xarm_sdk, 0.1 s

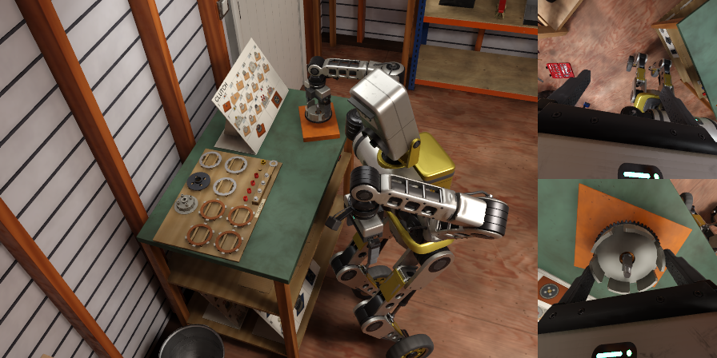R 53 -603 94, 0 0 -100, -30 95 0, 105. L 283 288 466, 0 0 -100, 0 -100 0, 110. Base. Camera 621 937 1527, -13 -65 -75, -95 31 -10
right.set_servo_cartesian([52.9, -603.3, 94.2, 179.9, 0.2, -162.4])
right.set_gripper_position(811)
left.set_servo_cartesian([283.1, 287.6, 465.9, -179.9, 0.0, 0.0])
left.set_gripper_position(850)
base.move(0.0, 0.0, 0.0)

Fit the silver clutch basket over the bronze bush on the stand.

right.set_servo_cartesian([53.2, -602.1, 94.2, 179.7, 0.0, -162.5])
right.set_gripper_position(731)
left.set_servo_cartesian([283.0, 287.6, 466.0, -179.9, 0.0, 0.0])
